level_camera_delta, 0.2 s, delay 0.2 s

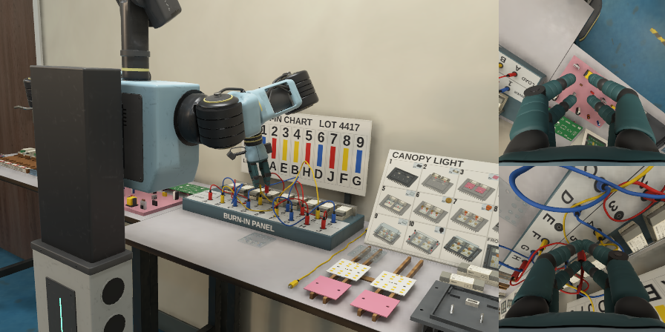R 51 371 1431, 22 97 10, -22 -5 97, 0, tips 19 -4 130, 19 5 132, -19 7 131, -19 -8 131. L -365 270 1505, 0 98 -21, -100 0 1, 16, tips 19 16 131, 19 -16 131, -19 -16 131, -19 16 131. Base. Camera 504, 1 22 98, 100 -3 0

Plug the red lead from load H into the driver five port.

R515532504499500501501t500524485i500463472m500464474r500535475 L500500500500500500501t500500500i500500501m500500500r500501500 B500500500
